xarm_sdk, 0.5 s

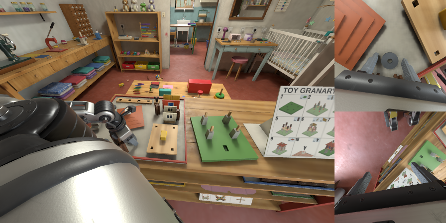R 343 -212 385, 0 0 -100, 0 100 0, 110. L 205 389 22, 24 -3 -97, -12 -99 0, 64. Base. Head 43 43. Camera 100 57 479, 53 50 -68, 69 -73 0
right.set_servo_cartesian([343.3, -211.7, 385.1, -180.0, 0.0, -180.0])
right.set_gripper_position(850)
left.set_servo_cartesian([205.4, 389.1, 22.3, 180.0, -14.1, -6.9])
left.set_gripper_position(493)
base.move(0.0, 0.0, 0.0)
head.move(43.3, 42.9)

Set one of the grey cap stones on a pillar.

right.set_servo_cartesian([343.2, -211.8, 385.0, -180.0, 0.0, -180.0])
left.set_servo_cartesian([205.3, 389.1, 19.9, 180.0, -14.2, -6.9])
left.set_gripper_position(184)
base.move(-0.1, -0.1, 0.0)
head.move(43.2, 43.0)
